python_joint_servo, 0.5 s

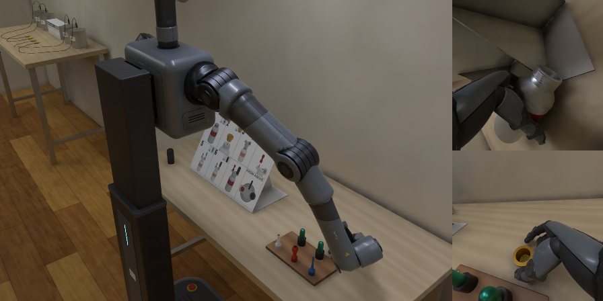R joints 15 68 -89 49 27 57 93, 363 -488 24, -9 70 -71, 99 1 -11, 41, tips 17 7 124, 27 85 125, 6 44 75, -13 40 67. L joints 55 39 -106 49 -26 62 9, 497 148 29, 21 -35 -91, 84 54 -1, 96, tips 17 14 121, 29 -102 125, 6 -107 125, -18 -107 121. Torso joints 805. Base. Camera -600 -1135 1010, 53 69 -49, 79 -61 -1
right.servo_j([0.264, 1.182, -1.556, 0.848, 0.475, 0.998, 1.625])
right.gripper.move(0.041)
right.move_thumb(0.017, 0.007, 0.124)
right.move_index(0.027, 0.085, 0.125)
right.move_middle(0.006, 0.044, 0.075)
right.move_ring(-0.013, 0.040, 0.067)
left.servo_j([0.953, 0.688, -1.847, 0.847, -0.456, 1.077, 0.151])
left.gripper.move(0.096)
left.move_thumb(0.017, 0.014, 0.121)
left.move_index(0.029, -0.102, 0.125)
left.move_middle(0.006, -0.107, 0.125)
left.move_ring(-0.018, -0.107, 0.121)
torso.move(0.805)
base.move(0.000, 0.000, 0.000)

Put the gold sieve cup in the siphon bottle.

right.move_middle(0.006, 0.044, 0.076)
left.servo_j([0.952, 0.675, -1.848, 0.817, -0.451, 1.093, 0.145])
left.gripper.move(0.091)
left.move_thumb(0.018, 0.013, 0.122)
left.move_index(0.028, -0.091, 0.125)
left.move_middle(0.006, -0.095, 0.125)
left.move_ring(-0.017, -0.094, 0.121)
